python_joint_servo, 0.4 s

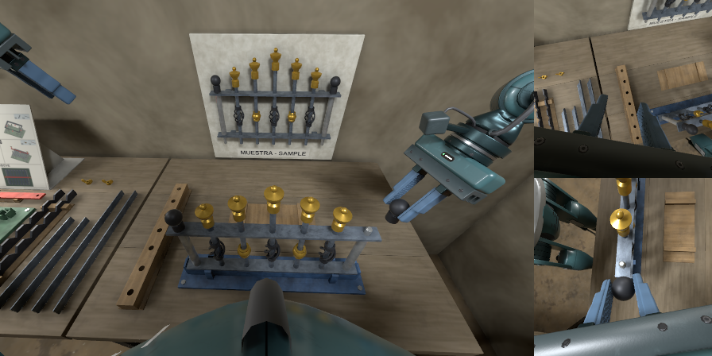R joints 98 76 -89 120 -60 83 -59, 344 -235 277, -12 45 -88, 97 24 -1, 29. L joints 123 70 -94 93 -77 91 -1, 487 375 424, 39 -18 -90, -45 -89 -1, 44. Torso joints 434. Base. Head 0 43. Camera 112 0 567, 73 0 -69, 0 -100 0
right.servo_j([1.714, 1.325, -1.548, 2.102, -1.040, 1.442, -1.025])
right.gripper.move(0.029)
left.servo_j([2.145, 1.218, -1.642, 1.621, -1.338, 1.580, -0.018])
left.gripper.move(0.044)
torso.move(0.434)
base.move(0.000, 0.000, 0.000)
head.move(-0.002, 0.755)

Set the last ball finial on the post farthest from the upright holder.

right.servo_j([1.707, 1.287, -1.542, 2.148, -1.054, 1.400, -0.951])
right.gripper.move(0.000)
